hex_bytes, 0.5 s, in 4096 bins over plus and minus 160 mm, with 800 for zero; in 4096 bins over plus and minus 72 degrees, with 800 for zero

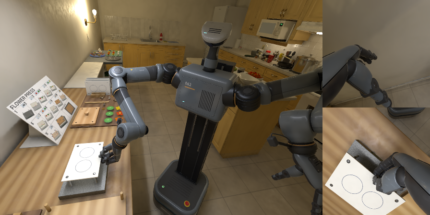R -244 582 475, -91 40 -13, 37 91 20, 0, tips 21 55 116, 25 68 127, 6 66 126, -13 40 67. L 444 432 250, 0 100 1, -42 -1 91, 96, tips 17 13 122, 29 -106 123, 6 -107 125, -18 -107 121. Camera 1548, 4 53 85, 100 -8 0

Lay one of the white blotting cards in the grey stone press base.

7F18BD8577D27FC7FBFFF800800800800800800800800800800800800800800800800800800000800800800800800800800800800800800800
